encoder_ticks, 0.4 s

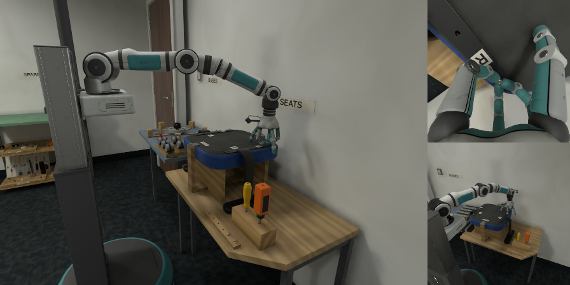R joints 22 79 35 2 66 -23, 746 -269 257, 0 3 -100, 100 0 0, 7, tips 0 -11 132, 90 -29 145, 7 10 132, -6 9 132, -89 -29 145. Torso joints 830. Base. Camera -3 -1123 608, 45 84 -30, 88 -47 1
2299,2951,2449,2071,2799,1788,7,0,-11,132,90,-29,145,7,10,132,-6,9,132,-89,-29,145,830,0,0,2048

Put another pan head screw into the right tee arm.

2298,2950,2453,2068,2795,1789,8,0,-12,132,89,-29,145,8,10,132,-6,10,132,-89,-28,146,830,0,0,2048
